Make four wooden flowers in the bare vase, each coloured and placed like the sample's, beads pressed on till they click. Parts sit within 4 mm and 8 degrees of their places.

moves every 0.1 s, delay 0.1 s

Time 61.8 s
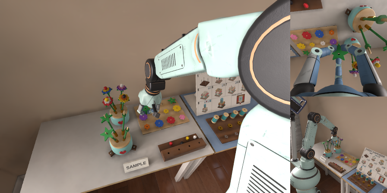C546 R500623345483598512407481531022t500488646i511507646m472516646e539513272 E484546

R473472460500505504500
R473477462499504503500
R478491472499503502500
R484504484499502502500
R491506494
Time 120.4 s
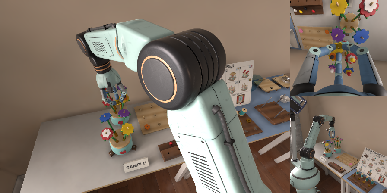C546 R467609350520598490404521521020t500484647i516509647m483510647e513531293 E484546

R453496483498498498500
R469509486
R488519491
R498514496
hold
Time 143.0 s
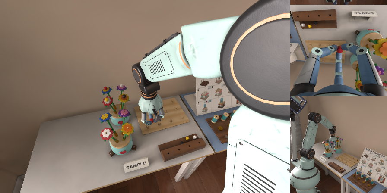C546 R505626337512599495404513525012t500488646i515508646m488507646e534515277 E484546

R450479506497501497500
R450482506498501497500
R449484506499501497500
R447486506498501497500
R446489507498501497500
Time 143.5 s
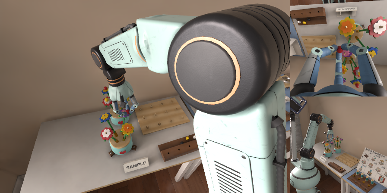C546 R479614340518598491406520527012t500488646i515508646m489507646e521522284 E484546

R447493507499501498500
R449498505499501498500
R464508502
R480516500
R493513500
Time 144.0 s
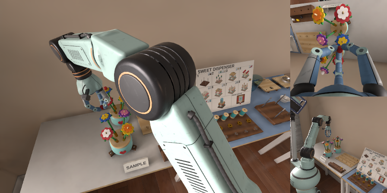C546 R453612342523597488407525528012t500488646i515508646m489507646e502538293 E484546

hold
R500501500
hold
R500502500
R504508498500500501500
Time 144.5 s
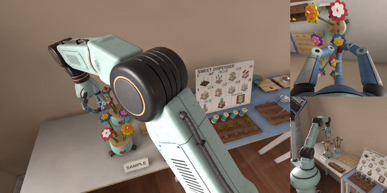C546 R451614342522597488407525528012t500488646i515508646m489507646e501538293 E484546

R507514497499500503500
R506513497
R504510499
R502509499
R501507499
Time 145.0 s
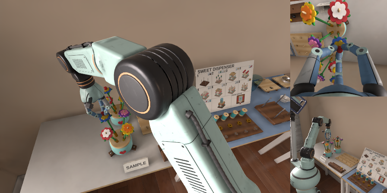C546 R454621341520597487407523528012t500488646i515508646m489507646e503537293 E484546

R501504500
Ri488495494m511496495
hold
hold
Rt500503498i494497497m505498497
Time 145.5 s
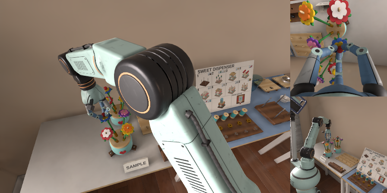C546 R454622341520597487407523528012t500489646i515508646m488508646e503537293 E484546

R500499500t500499500i500499500m500499500
Rt500498500i502501500m498501500
Rt500496500i503502500m497502500
Rt500491500i506504500m494504500
Rm494503500
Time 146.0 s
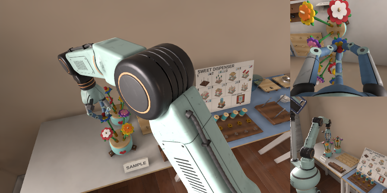C546 R454622341520597487407523528018t500485646i517510647m486509647e503537293 E484546

R499498500i502501500
R498496500i499500500
R496492500500500498500i498499500
R495490500500500497500
R496493500500500497500
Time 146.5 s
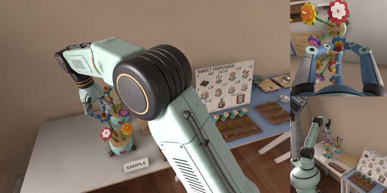C546 R453619341522597487407525528029t500478646i520511647m481511647e502538293 E484546

hold
hold
hold
R500499500t500505500i495497500m504497500
R500499500500501501500
Rm505497500
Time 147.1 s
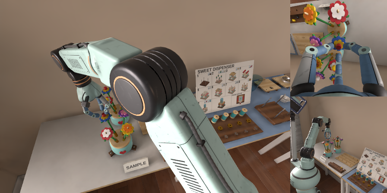C546 R452618341523596487407526528027t500479646i519511647m481511647e501538293 E484546

R501500500500500500500t500505500i495497500m505497500
Rt500505500i495497500m505498500
Ri495497500m505497500
Rt500505500i495497500m505497500
Rt500505500i495497500m505497500
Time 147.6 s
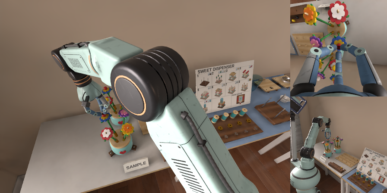C546 R453618341523597487407526528011t500487646i511506647m488507647e502538293 E484546

Rt500505500i495497499m505497499
Rt500505500i495497499m505497499
R501503499t500505500m504498500
R501506499t500503499i495497498m504498498
R502508499t500504498i493496497m506496497
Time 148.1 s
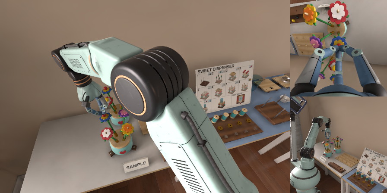C546 R453618341523597487407525528000t500492647i507504647m493504647e502538293 E484546

R503511499t500505497m507496496
R502510499t500509495i488494493m511494494
Rm512494494
R502509499t500511495i486493492
Rt500512494i485492491m514493492
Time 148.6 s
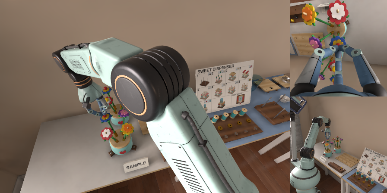C546 R453619341522597488407525528000t500491647i507503648m493503647e502538293 E484546

R502508499
R500503500t500507496i490495494m508496495
R499498501t500497498i501502497m498502498
R499497501t500490499i508506499m491506500
R500497500t500489500i510506500m490506501
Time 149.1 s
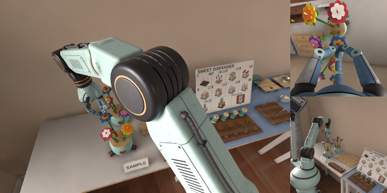C546 R453618341523597487407525528000t500492647i506503647m493503646e502538293 E484546

R500499500
R500501500
R501504499i502501500
R502507499
R502509499
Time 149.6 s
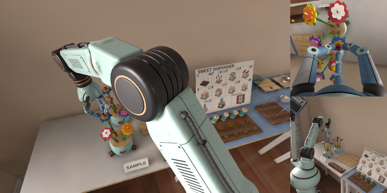C546 R453619341523597487407526528021t500481647i516509647m484509647e502538293 E484546

R502509498
R502505499
hold
R500500500
hold
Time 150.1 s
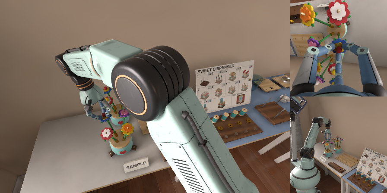C546 R454622340523597487407525528022t500481647i516509647m484509647e502538293 E484546

Rt500505500i496498500m505497500
hold
R500501500t500505500i495497500m505497500
Rt500501500i499499500m502499499
R500500500t500503498i495497497m506497497
R499499500t500507496i491495494m510495494
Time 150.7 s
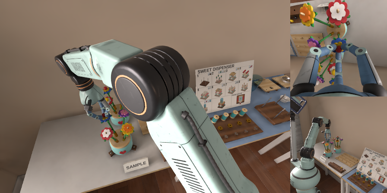C546 R454622340523597487407525528015t500484647i514508647m487507647e502538293 E484546

R499497500t500509495i488494493m512493493
hold
R500499500
hold
hold
R500502500t500504498i494497497m505497497
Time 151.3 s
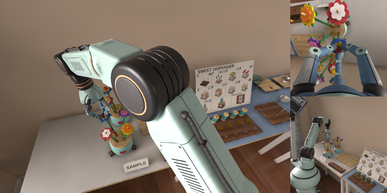C546 R453621340523597487407525528013t500486646i513507646m488507646e502538293 E484546

R500504500t500499500i499500500m501500500
R500504500t500498500i502501500m498501500
Rt500496500i504502500m497502500
R500500500t500490500i509506500m489506500
R500497500t500487500i512507500m486508500
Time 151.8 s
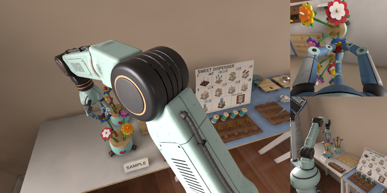C546 R453622340523597487407525528018t500482646i516508646m486508646e502538293 E484546

R498487502t500491500i508505500m489507500
R499477503m495503500
R515475505500500501500m500501500
R535479507500499501500m501499500
R548492506500499502500i499500500
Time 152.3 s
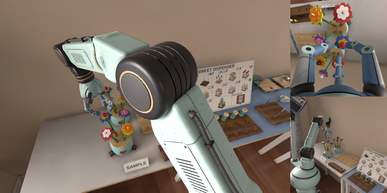C546 R458613342522597488407525528041t500472646i525514646m475515646e505536292 E484546

R552504504
R552512503500500502500
R551516502500499502500
R552518502500499502500
R551519502500499502500
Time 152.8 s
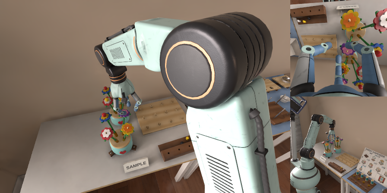C546 R488619344517598488406520526040t500472646i524514646m475514646e524523287 E484546

R550520502500499502500
R549521501500499502500
R549522501500499502500
R549523501500499502500
R548523501500499502500
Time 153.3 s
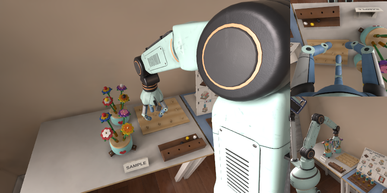C546 R513629345513598488404516525040t500472646i524514646m475514646e532520286 E484546

R548523501500499502500
R548524501500499503500
R548525501500499502500
R547526501501499502500
R547527500501499502500
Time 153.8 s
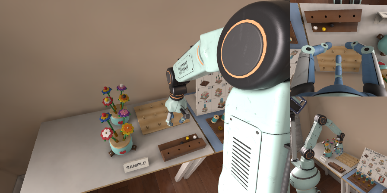C546 R542645345507599488403510523040t500472646i524514646m475514646e543521291 E484546

R546527500500499501500
R546529500500499501500
R544531500500499501500
R541531500501500501500
R530530499
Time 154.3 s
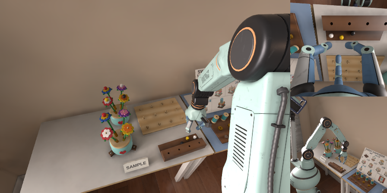C546 R564659345504599488403507521040t500472646i524514646m475514646e551527300 E484546

R516526498500500500500
R506516498
hold
hold
hold
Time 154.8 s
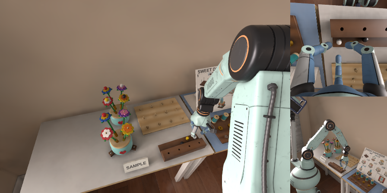C546 R571668344503599488403506522040t500472646i524514646m475514646e556533307 E484546

R500507498503499500500t500504500i497498500m504498500
R500514496506499501500
R500518497i497498500
R500517498t500504500i497498500m504498500
R500514499i497498500m504498500
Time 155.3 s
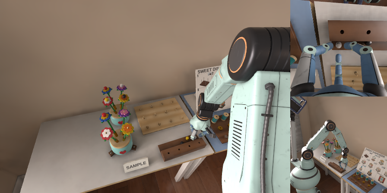C546 R571674343503600493402504521033t500475646i521512646m479512646e557534308 E484546

R500510499t500504500i497498500
R500505499t500504500i497498500m504498500
Ri497498500m504498500
R500500500t500504500i497498500m504498500
Rt500504500i497498500m504498500
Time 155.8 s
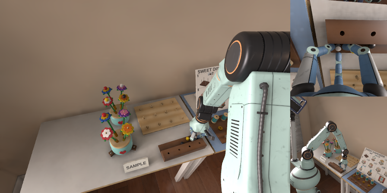C546 R571678343503600493402504521020t500482646i516510646m485509646e558537311 E484546

Ri497498500m504498500
Ri497498500m504498500
Rt500498500i501500500m504498500
Rt500501500i498498499m502499499
R500501501t500505498i494496497m505497497
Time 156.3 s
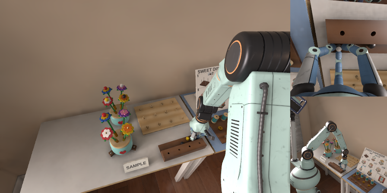C546 R571677343503600493402504521015t500483646i515509647m489506647e558537311 E484546

R500501502t500507498i492495496m506496496
R499500502t500505498i493496497m504497497
R499500502t500505498i493495496m505497497
hold
R500500501
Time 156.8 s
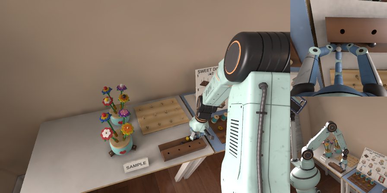C546 R570678344503600493402504521013t500484646i514508646m490506645e558537311 E484546

hold
hold
Rt500504498i495497498m504498498
R500499500t500501499i498499499m501499499
Rt500499500i501501500m499501500
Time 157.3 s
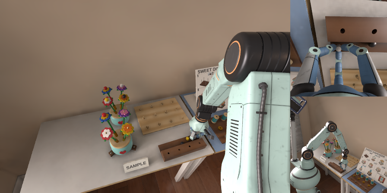C546 R570677344503600493402504521013t500484646i514508646m490506645e557537311 E484546

R500498500t500497500i503501500m497502500
R500498499501500501500t500495500i505502500m496503500
R500497499503500501500t500494500i506503500m492505500
R500493498505500501500t500496500i504502500m493504501
R501489497506500502500
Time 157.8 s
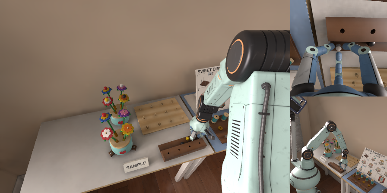C546 R570676344502600496402503521025t500478646i519511646m484509645e558536310 E484546

R501492498
hold
R500500501500500500500
hold
Rt500504500i497498500m504498500
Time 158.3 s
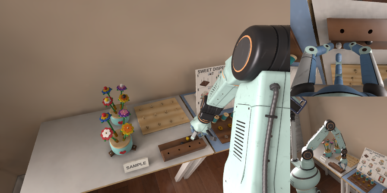C546 R571673343500600501402500521029t500477646i520512646m481511646e558533306 E484546

R500506499
R500511499500499501500t500504500
R500511500t500504500i497498500m504498500
R500508501t500504500i497498500m504498500
R499504500t500504500i497498500m504498500
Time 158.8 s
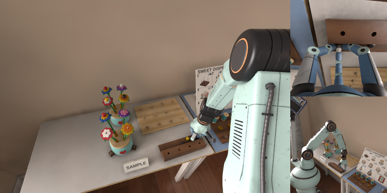C546 R571677343499600501402499520019t500483646i516510646m485509646e559535309 E484546

Rt500504500i497498500m504497500
Rt500499500i501500500m500499500
Rt500503498i496498498m504497497
Rt500506497i492495496m508495495
R501499500t500509496i489494495m511494494
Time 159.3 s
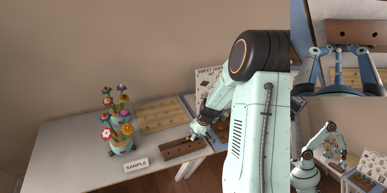C546 R570678343499600501402499520015t500485646i515508646m488507646e559536309 E484546

R501491500i490494495
R499482500
R494473500t500505498i494496497m506497497
R488467501
R477465502499501501500i493496497m507497497
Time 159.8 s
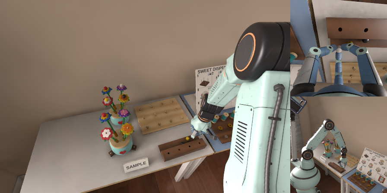C546 R569669343500600501402499520013t500485646i514508646m488507646e557531304 E484546

R466466503497501501500t500506497i492495496m508496496
R460468504496501501500t500507497i491495495m509496495
R459469505497501502500i490494495m510495495
R458470505497501502500
R458471504496501503500
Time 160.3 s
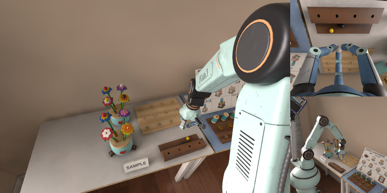C546 R550651345498600497403499522013t500486646i514508646m489507646e548522292 E484546

R457471505495501503500
R456471505495502503500
R456473505496502503500
R456473505496501503500
R455473505496501503500
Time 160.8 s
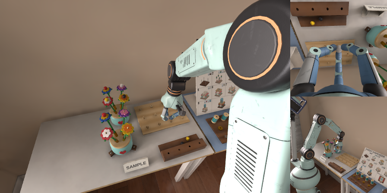C546 R523633348493599489403496525013t500486646i514508646m489507646e540519286 E484546

R455474504496502502500
R455475504496502502500
R454475504496501503500
R455476504496501503500
R454476504496501502500
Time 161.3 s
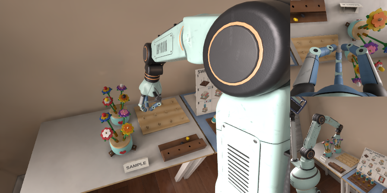C546 R501620349490598483404495528013t500486646i514508646m489507646e535520287 E484546

R452479503497501502500
R454483502498501502500
R466496500498501502500
R478507498
R490508498
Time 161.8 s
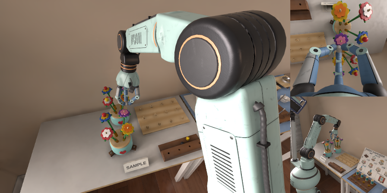C546 R479613350488597478405494530013t500486646i514508646m489507646e527524291 E484546

Rt500505498i494496497m506498498
hold
Rm506497497
R500501500
R501508497500501502500
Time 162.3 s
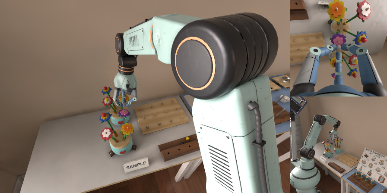C546 R477614350487597478405494530013t500486646i514508646m488507646e525525292 E484546

R501515495501501504500
R500514496501501504500
R499510497
R499508498
R499507498
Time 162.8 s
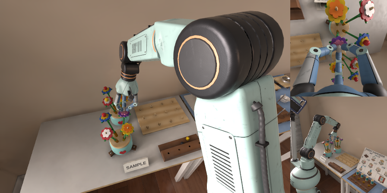C546 R477621348482596479406489531013t500486646i514508646m488507646e526525292 E484546

hold
hold
R500500500
hold
Rt500504498i495497497m505498497
Rt500501499i498499499m502499499
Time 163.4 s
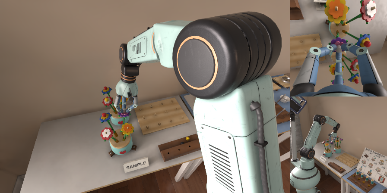C546 R477622348482596479406489531013t500486646i514508646m488507646e526525292 E484546

Rt500499500i501500500m499501500
Rt500497500i503501500m497501500
Rt500495500i504502500m495502500
Rt500494500i505503500m494503500
R500499500i502502500
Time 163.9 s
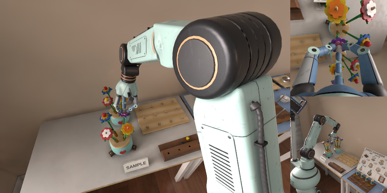C546 R477622348482596479406489531021t500481646i517509646m485509646e526525292 E484546

R500498501
R500496501
R500492501499499497500
R501488501498499495500
R500492501
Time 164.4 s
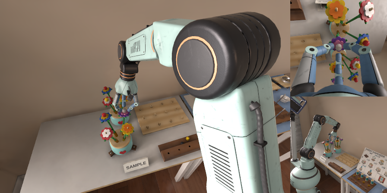C546 R477618348486596478405493530028t500478646i519511646m481511646e525525292 E484546

hold
R501500499500500499500
hold
R500500500
Rt500504500i497498500m504498500
hold
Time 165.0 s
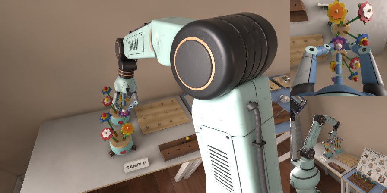C546 R477618348487597478405495530028t500478646i519511646m481511646e525525292 E484546

Rt500504500i497498500
R499500500t500504500i496498500m504498500
Rt500504500m504498500
Rt500504500i496498500m504498500
Rt500504500i496498500m504497500
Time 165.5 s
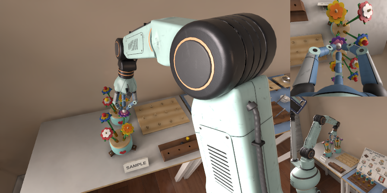C546 R477618348487597478405495530014t500485646i514508646m487507646e525525292 E484546

Rt500504500i496498500m504497500
Rt500504500i496498500m504497500
Rt500504500i496498500m504498500
R500501500t500504500i496497500m505498500
R500503499t500504500i496497500m505498500
